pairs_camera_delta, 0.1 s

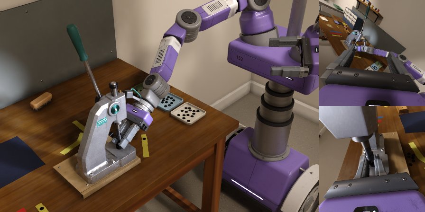R -126 115 1259, -52 81 -27, -79 -34 51, 20. L 320 -138 1104, -99 -2 17, 11 -83 54, 94. Camera 887, -2 -82 -57

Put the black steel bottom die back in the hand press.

R: position x=+0 y=+2 z=+1 rotation rx=-0.1 ry=+0.1 rz=+0.0 grip=+20 | L: position x=+0 y=+0 z=+0
